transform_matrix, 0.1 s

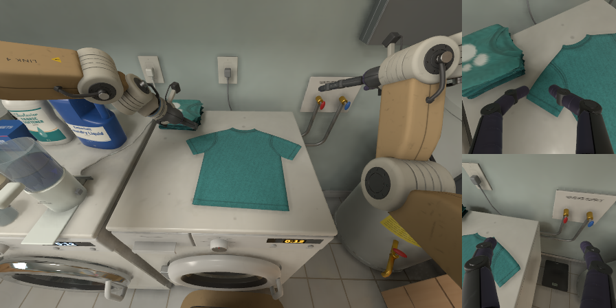R 633 -304 223, 76 22 -62, 22 -97 -7, 126, tips 0 -74 146, 0 74 147. L 605 173 94, 58 -30 -76, -45 -89 0, 29, tips 0 23 146, 0 -23 147. Base. Head 3 46. Camera 107 4 475, 69 4 -72, 5 -100 0
right matrix: 0.613 0.222 0.758 0.633 0.085 -0.973 0.216 -0.304 0.785 -0.068 -0.615 0.223; gripper: 0.126; thumb: 0.000 -0.074 0.146; index: 0.000 0.074 0.147
left matrix: 0.680 -0.454 0.575 0.605 -0.345 -0.891 -0.295 0.173 0.647 0.002 -0.763 0.094; gripper: 0.029; thumb: 0.000 0.023 0.146; index: 0.000 -0.023 0.147
base: 0.000 0.000 0.000
head: 0.051 0.799

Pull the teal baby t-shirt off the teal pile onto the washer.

right matrix: 0.600 0.270 0.753 0.630 0.160 -0.963 0.218 -0.296 0.784 -0.010 -0.621 0.222
